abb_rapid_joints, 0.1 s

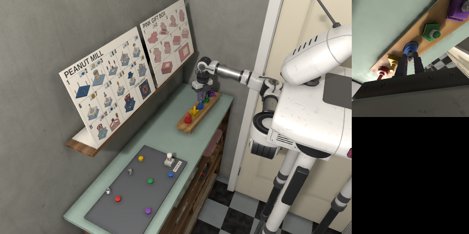R joints 87 93 -85 89 -86 95 -145, 652 -381 110, 1 0 -100, -55 -84 -1, 17. Torso joints 614. Base. Camera 233 817 1015, 34 -69 -64, -90 -44 1
MoveAbsJ [87.3,93.4,-85.0,88.7,-86.5,94.7,-145.2], vmax, fine, tool0;
g_MoveTo 17.0;
Set_torso [614.4];
Set_base [0.0,0.0,0.0];

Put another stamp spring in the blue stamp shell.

MoveAbsJ [87.4,92.5,-85.9,88.9,-87.3,93.8,-145.1], vmax, fine, tool0;
g_MoveTo 0.2;
Set_base [0.0,-0.1,0.0];
